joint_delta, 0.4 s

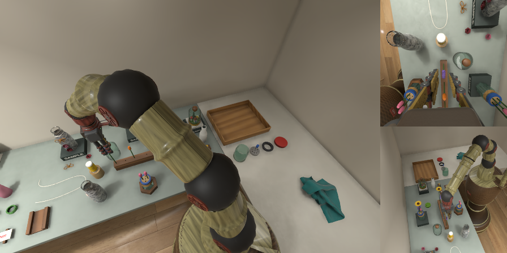R joints -19 23 23 82 0 52 -55, 630 213 211, 0 0 -100, 96 -27 0, 28. Torso joints 253. Camera 40 150 938, 50 -37 -79, -59 -81 1

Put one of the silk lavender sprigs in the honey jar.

R500502502500500497500480
